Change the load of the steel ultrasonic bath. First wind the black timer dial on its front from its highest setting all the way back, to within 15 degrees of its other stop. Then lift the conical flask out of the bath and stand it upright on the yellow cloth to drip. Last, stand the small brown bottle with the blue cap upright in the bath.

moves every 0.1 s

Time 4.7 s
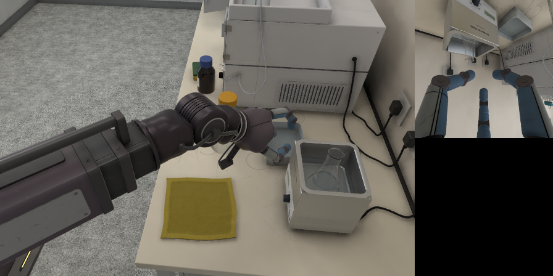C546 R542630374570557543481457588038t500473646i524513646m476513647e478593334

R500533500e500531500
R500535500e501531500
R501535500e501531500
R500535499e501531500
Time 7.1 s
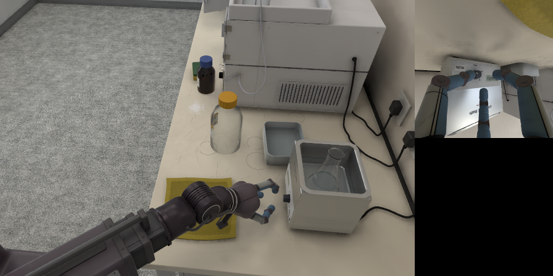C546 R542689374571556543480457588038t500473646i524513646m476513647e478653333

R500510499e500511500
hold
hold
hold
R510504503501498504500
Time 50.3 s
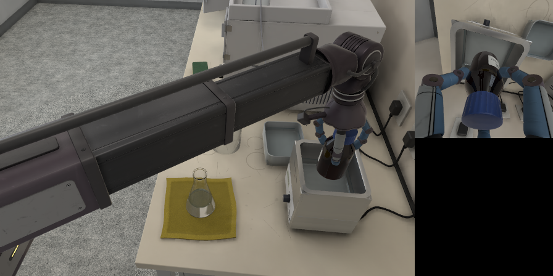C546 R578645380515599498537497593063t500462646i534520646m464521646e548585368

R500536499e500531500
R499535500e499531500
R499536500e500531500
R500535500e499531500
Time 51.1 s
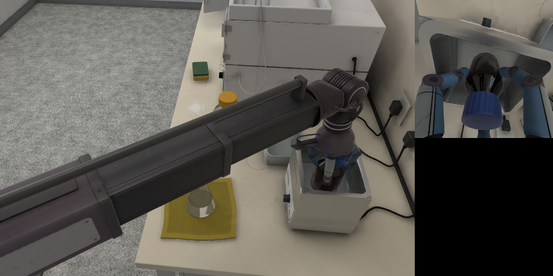C546 R578665380515599498537497593063t500462646i534520646m464521646e548604368

hold
R500500499
hold
hold
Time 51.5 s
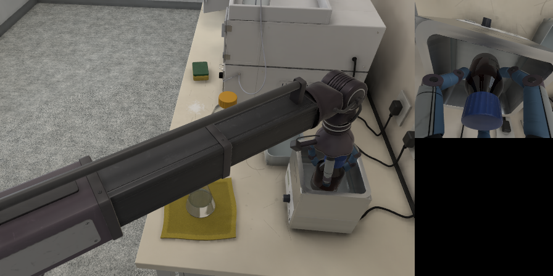C546 R578665380515599498537497593063t500462646i533520646m464521646e548605368

R500499500
hold
hold
hold
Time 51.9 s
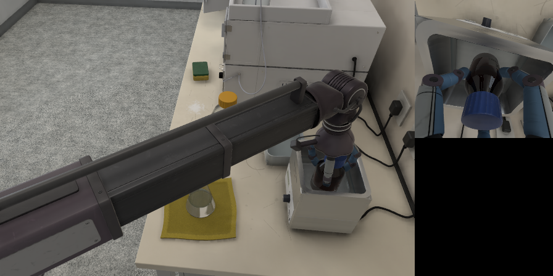C546 R578665380515599498537497593063t500462646i533520646m464521646e548604368

R500500500500501500500t499515496i480490493m523486492
R500500499500503500500t500504499i494497499m507496499
Rt500499500i501500500m499500500
Rt500499500i501501500m499501500
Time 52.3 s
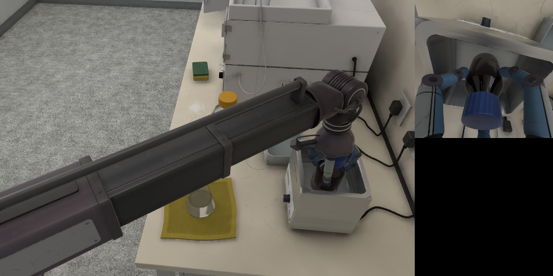C546 R578665380515599497539497592066t500460646i534520646m462522647e548604368

Rt500498500i501501500m499501500
R500500500t500498500i501501500m499501500
Rt500493500i506503500m495502500
Ri507503500m495503500
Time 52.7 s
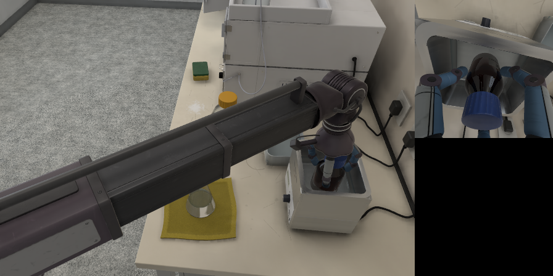C546 R578665380515599497540497592071t500457646i536522646m460523647e548604368

Ri505503500m497502500
Ri502501500m501500500
R500496500m501499500e499497499
R500490500m501499500e499490499
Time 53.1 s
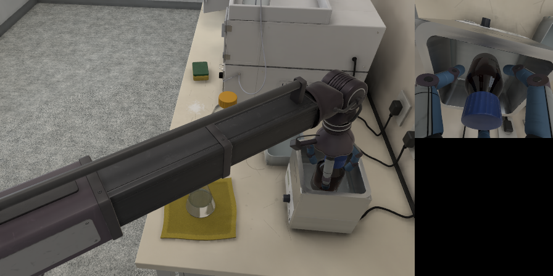C546 R578665380515599497540497592080t500453646i541524646m458524647e548604368

R500481500e499481499
R500472500e498475499
R500464500e497471499
R500463500e497469499
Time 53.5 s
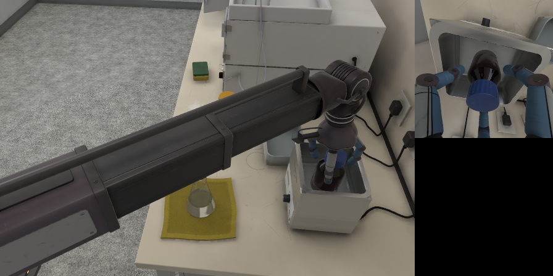C546 R578658380515599497540496592080t500453646i541524646m458524647e548598368

R500462500e497469499
R500462500e498469499
R500462499e498469499
R500463499e498469499
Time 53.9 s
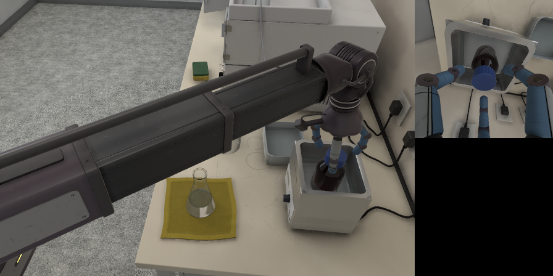C546 R578648380516599497540496592080t500453646i541524646m458524647e547588368

R500463500e499469499
R500462500e499469499
R500465500e499469499
R500470500e501469499
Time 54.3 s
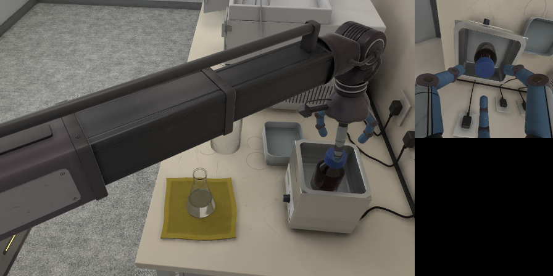C546 R578638380516599497540496592080t500453646i541524646m458524647e547578368

R500478500e501478499
hold
hold
hold
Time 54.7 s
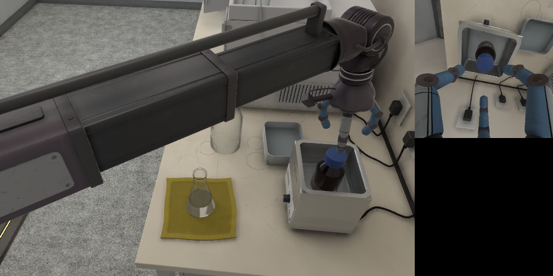C546 R578633380515599497540497592080t500453646i541524646m458524647e548572368

hold
hold
hold
hold
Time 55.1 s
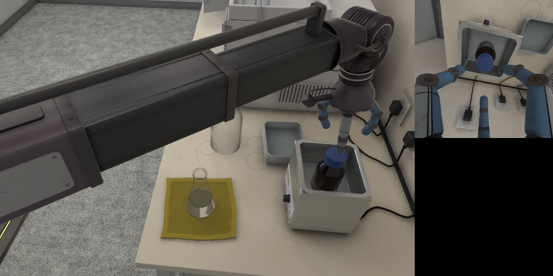C546 R578633380515599497540497592080t500453646i541524646m458524647e548572368

hold
hold
hold
hold
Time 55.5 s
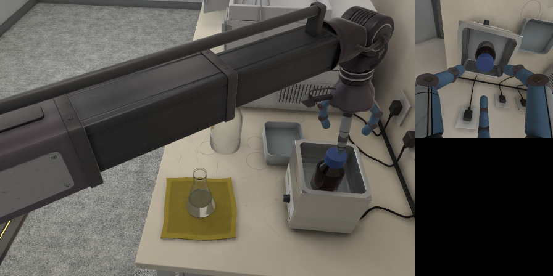C546 R578633380515599497540497592080t500453646i541524646m458524647e548572368

hold
hold
hold
hold
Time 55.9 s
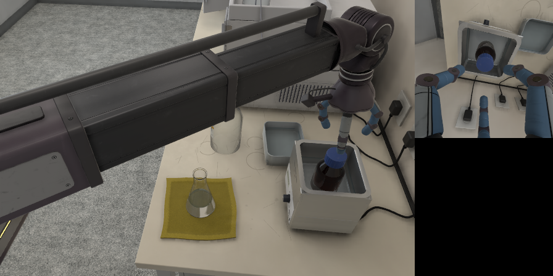C546 R578633380515599497540497592080t500453646i541524646m458524647e548572368

done
